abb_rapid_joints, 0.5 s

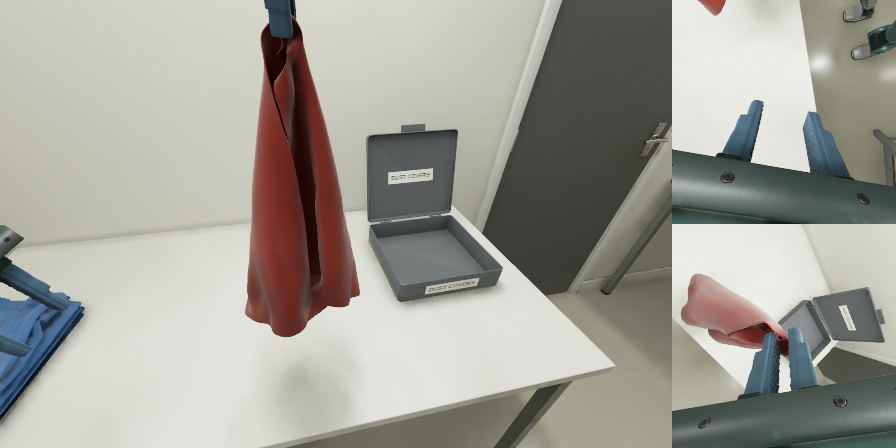R joints 141 13 -95 75 -75 97 168, 476 -38 1452, 55 -6 -83, 79 -28 55, 11. L joints 130 74 -113 122 -67 80 111, 377 257 1184, 13 -29 -95, -89 40 -24, 40. Torso joints 503. Base. Head -11 34. Camera 116 -18 1449, 81 -16 -57, -20 -98 0
T_ROB_R: MoveAbsJ [141.5,13.0,-95.1,75.0,-74.7,96.6,168.1], vmax, fine, tool0;
T_ROB_R: g_MoveTo 10.5;
T_ROB_L: MoveAbsJ [129.7,73.9,-113.5,122.1,-67.0,79.6,111.3], vmax, fine, tool0;
T_ROB_L: g_MoveTo 39.7;
Set_torso [503.3];
Set_base [0.0,0.0,0.0];
Set_head [-11.5,34.5];

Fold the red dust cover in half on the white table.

T_ROB_R: MoveAbsJ [141.7,10.6,-94.9,69.7,-74.7,97.8,165.3], vmax, fine, tool0;
T_ROB_R: g_MoveTo 5.9;
T_ROB_L: MoveAbsJ [120.7,81.4,-114.8,123.4,-66.9,57.0,105.9], vmax, fine, tool0;
Set_base [0.1,0.3,0.0];
Set_head [-11.6,34.6];
